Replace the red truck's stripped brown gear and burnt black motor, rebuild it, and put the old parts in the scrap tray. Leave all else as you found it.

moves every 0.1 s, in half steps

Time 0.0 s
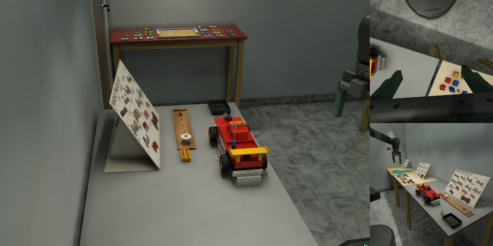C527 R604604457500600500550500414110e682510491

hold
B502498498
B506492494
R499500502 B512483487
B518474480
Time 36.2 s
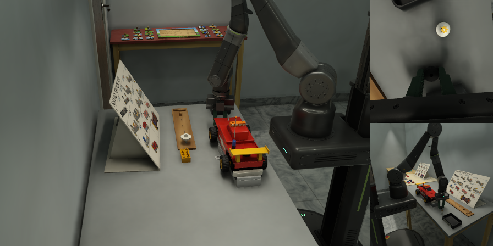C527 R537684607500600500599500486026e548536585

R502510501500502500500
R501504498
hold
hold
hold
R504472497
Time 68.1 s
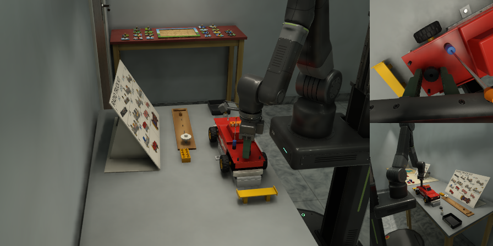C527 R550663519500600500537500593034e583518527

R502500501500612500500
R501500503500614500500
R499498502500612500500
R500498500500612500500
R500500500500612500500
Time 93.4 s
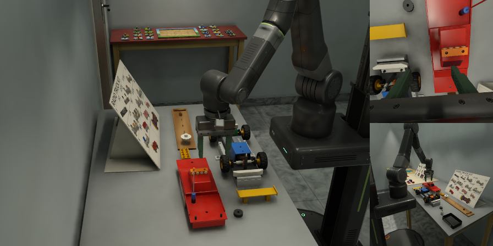C527 R524655506500600500401500488072e575522526

R566508579
R566508579
R564508578
R562508577
R560510574
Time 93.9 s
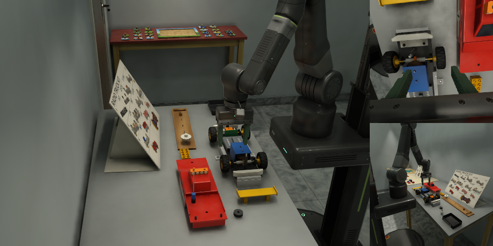C527 R541657526500600500401500488072e582516536

R550518558
R535524542
R518516522
hold
hold
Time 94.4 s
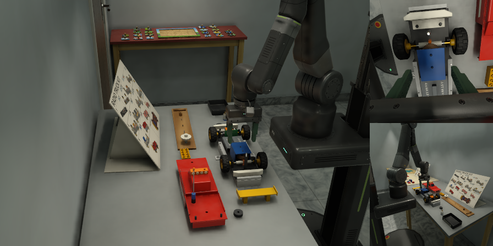C527 R548661536500600500401500488072e581516537

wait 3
R500502500
hold
hold
R500500500
hold
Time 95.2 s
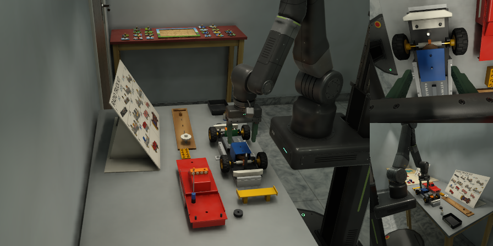C527 R548661536501600500401501488072e581516537

R500502500
R500516500
R498530499
R498534499
R500532500
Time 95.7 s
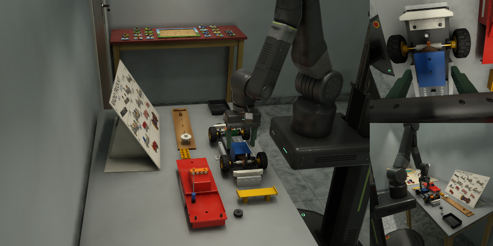C527 R548667535501600500401501488072e575519533

R502526501
R502518501499500502473
R502510501
hold
R502502501
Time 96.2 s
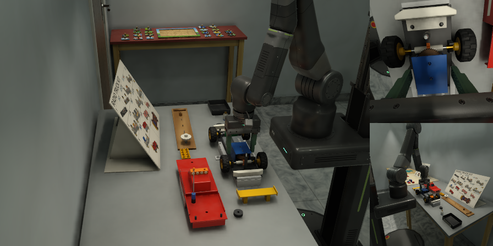C527 R548671535500600500401500488069e570523530

hold
hold
hold
hold
R499492502
R501484503
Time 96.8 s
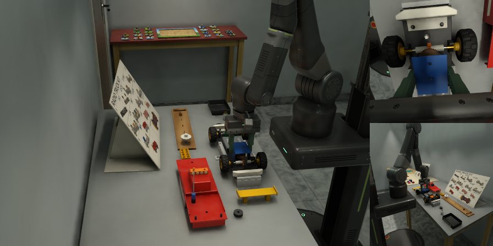C527 R548671535500600500401500488055e570522530

R502466501
R502450501
R500422500
R502404496
R505408471
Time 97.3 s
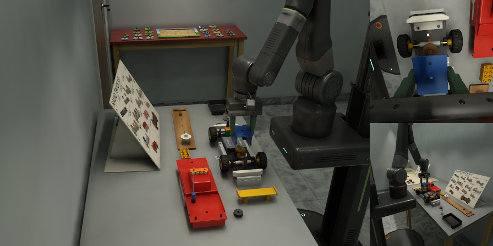C527 R548652535499600500401499488054e589513542

R508430439
R510472407501500498500
R513510384
R514532376
R515538374
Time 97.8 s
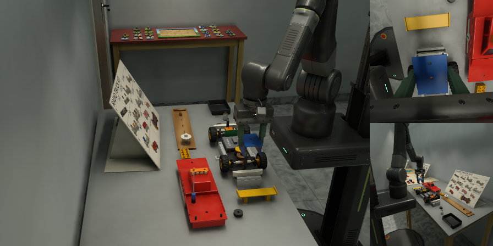C527 R551650508500600501401500488054e595513536

R516544376
R515548378
R514552380
R514556385
R512566399
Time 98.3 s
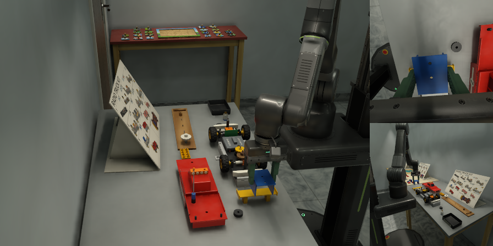C527 R555663476500600501401500488054e590523510

R509574418
R508570448
R503558475
R502540492
R501526498500500500518
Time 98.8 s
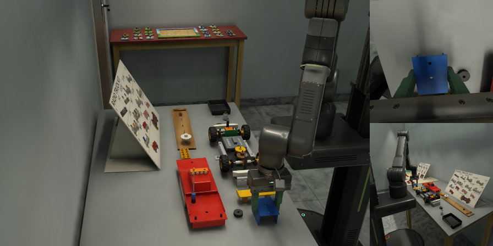C527 R556678466500600500401500488054e586535493

R500512500
R500506500
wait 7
R501498503
hold
R501498503
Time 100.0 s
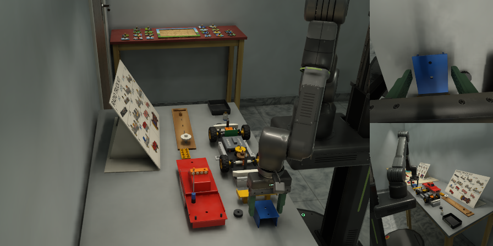C527 R556679466500600501401500488072e585536492

hold
hold
R500474504
R499450511498500499477
R496444540
R493456572
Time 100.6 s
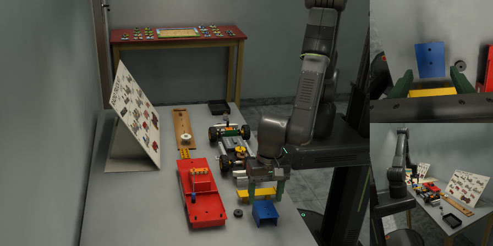C527 R556671469501600500401500488069e587530499

R490468593
R488478601
R489484604
R489484604502500501500
R489484604
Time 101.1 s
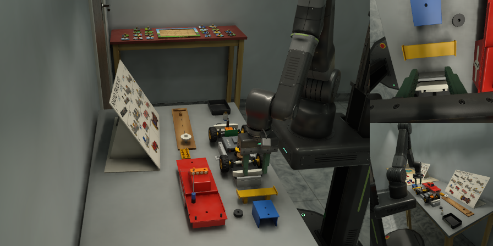C527 R552665498500600500401500488049e585522515

R489484604
R489484604
R489484604
R489484604
R489488599
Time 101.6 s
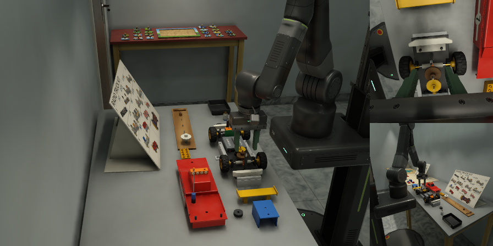C527 R550661523500600499401500488049e584517531

R491500582
R492510561
R497510534
R499504511
hold
